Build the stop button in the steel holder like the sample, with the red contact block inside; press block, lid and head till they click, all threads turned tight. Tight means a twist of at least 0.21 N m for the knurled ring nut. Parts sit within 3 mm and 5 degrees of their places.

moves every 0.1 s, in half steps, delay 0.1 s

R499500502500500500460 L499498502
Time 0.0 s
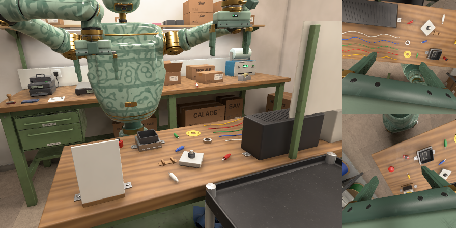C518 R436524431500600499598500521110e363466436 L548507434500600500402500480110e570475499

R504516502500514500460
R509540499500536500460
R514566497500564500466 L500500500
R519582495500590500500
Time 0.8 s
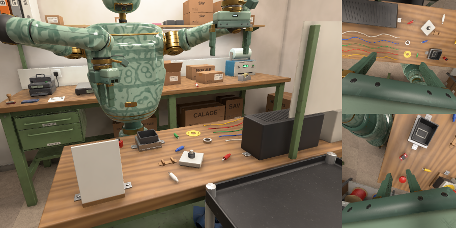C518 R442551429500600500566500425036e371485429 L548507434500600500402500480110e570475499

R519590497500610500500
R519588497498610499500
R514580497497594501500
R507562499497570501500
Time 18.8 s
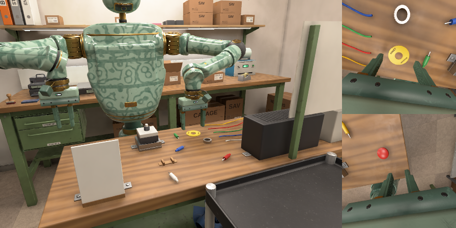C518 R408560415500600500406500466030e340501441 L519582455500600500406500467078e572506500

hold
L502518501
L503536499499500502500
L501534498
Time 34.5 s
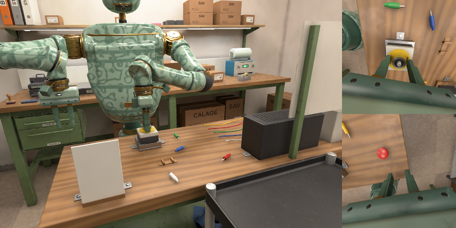C518 R408560415500600500406500466030e340501441 L474571431501600499514499401043e531536471

L502498501501500498500
hold
hold
hold
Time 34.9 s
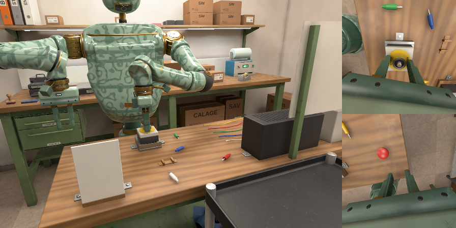C518 R408560415500600500406500466030e340501441 L475571431502600499514499401043e531535471

L500500500499452502500
L498498499497406501500e511480494
L500498500497386501500
L499498502497386501500
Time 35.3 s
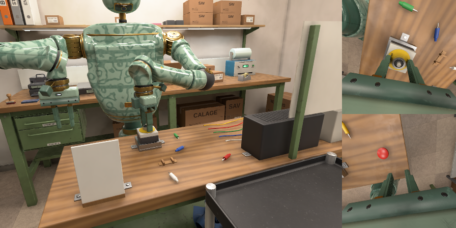C518 R407560415500600500406500466030e340501441 L474571431502600499564498423043e533531469

L500498500497386501500
L500498500497386501500e509476493
L502498501499386502500
L499498502499386502500
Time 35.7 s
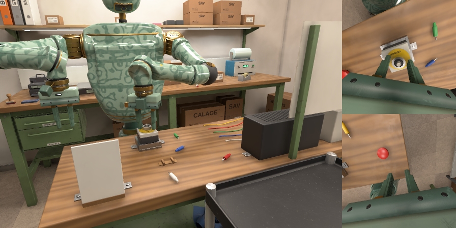C518 R407560415500600500406500466030e340501441 L474571431502600499600498497043e535526468

L500498500497384501500
L500498500497384501500e507478494
L499498502497386501500
L499498502499386502500
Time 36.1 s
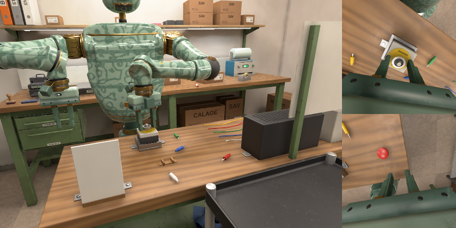C518 R408560415500600500406500466030e340501441 L474571431502600499569500573043e537520466

L500498500499386502500
L502498501497386501500
L500498500497386501500e502478494
L500498500499386502500
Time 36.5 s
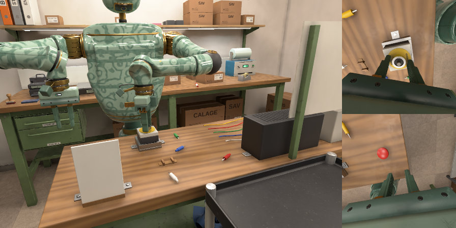C518 R408560415500600500406500466030e340501441 L474571430502600499491501600043e538514465

L499498502499386502500
L499498502497386501500
L499498502497386501500
L500498500499386502500e500480496
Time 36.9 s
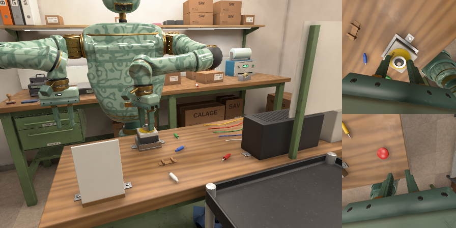C518 R407560415500600500406500466030e340501441 L474571431502600499419502559043e538508463

L500498500499386502500
L500498500499394502460
L499498502499432502460
L501498503499474502490
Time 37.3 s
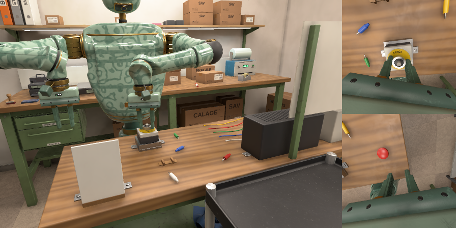C518 R407560415500600500406500466030e340501441 L474571430502600500400502492031e538504462

L501498503500496500490
L499498502500510500490
L499500502501550498500
L500500500501594498500
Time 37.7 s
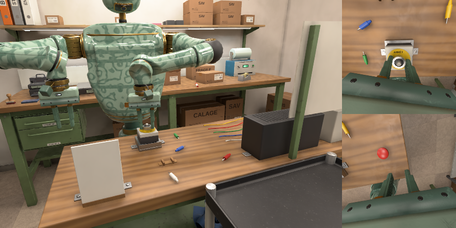C518 R407560415500600500406500466030e340501441 L474571431502600499400502505031e538505463

L501498503503616499500e503532508
L501498503503618499500
L501500503503618499500
L500500500502620496500
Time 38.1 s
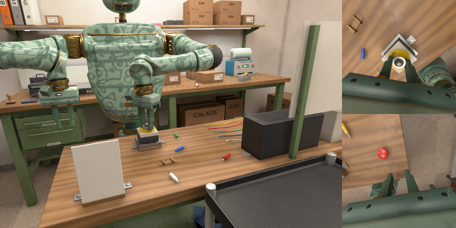C518 R407560415500600500406500466030e340501441 L474571431501600499439501579031e538511464

L499500502502620496500
L501500503503620499500
L501500503503620499500e497532507
L501500503503620499500
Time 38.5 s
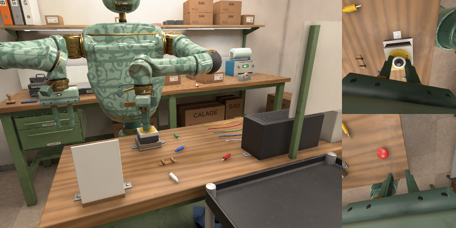C518 R407560415500600500406500466030e340501441 L474571430501600499523501597031e538517465

L501500503503620497500
L501500503503620497500
L501500503503620497500e492528508
L501500503503620499500
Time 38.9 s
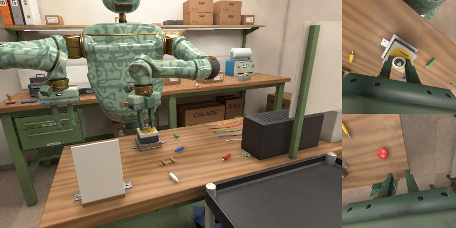C518 R407560415500600500406500466030e340501441 L474571430501600499590499543031e536522467

L501500503503620497500
L503500503503620497500e489528506
L503500503503620497500
L503500503502620496500
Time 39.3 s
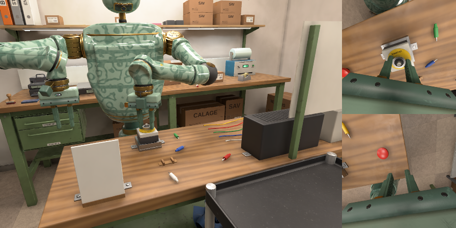C518 R407560415500600500406500466030e340501441 L474571430501600499590499457030e534529468

L503500503502620496500
L502500501503620497500e485530511
L502500501503620497500
L501500503503612499512
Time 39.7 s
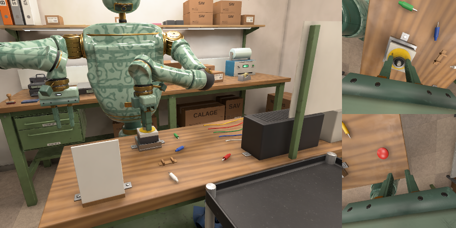C518 R407560415500600500406500466030e340501441 L474571430501600500524499403030e531534470

L501500503501570498500
L499500502500526500500
L500500500500504500500
hold
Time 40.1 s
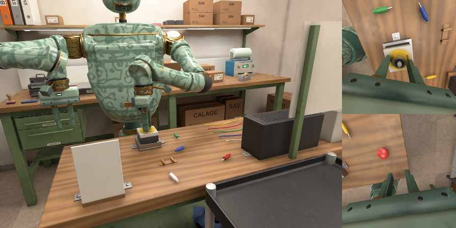C518 R408560415500600500406500466030e340501441 L474571431501600499492499400042e530536471

hold
hold
L499498502500452500500
L499498502497402501500e512478492
L500498500497382501500
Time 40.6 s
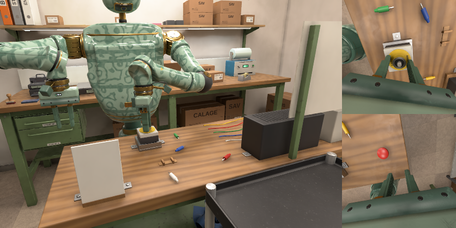C518 R407560415500600500406500466030e340501441 L474571431502600500516499401042e532534470

L500498500497380501500
L500498500497380501500e513474490
L499498502497380501500
L499498502497382501500
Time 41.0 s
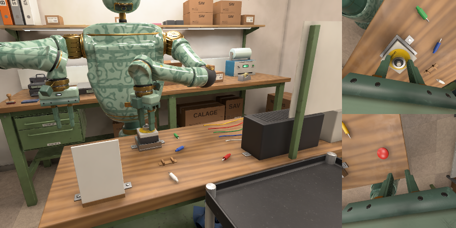C518 R407560415500600500406500466030e340501441 L474571431502600499587498450042e534528468

L502498501497382501500
L502498501497380501500e509478495
L500498500497380501500
L500500500499380502500
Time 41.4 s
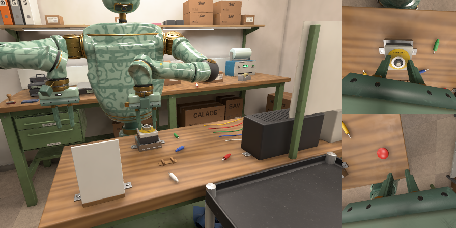C518 R408560415500600500406500466030e340501441 L475571431502600499593498536042e536522466

L500500500497382501500
L499498502497382501500
L499496502497380503500e504478495
L500498500497380503500
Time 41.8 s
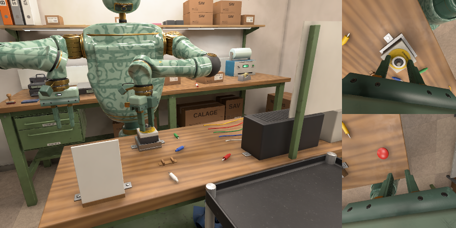C518 R407560415500600500406500466030e340501441 L474571431502600499532500595042e538516465

L500500500499382502500
L500498500499382502500
L499498502499380502500
L499498502497380501500
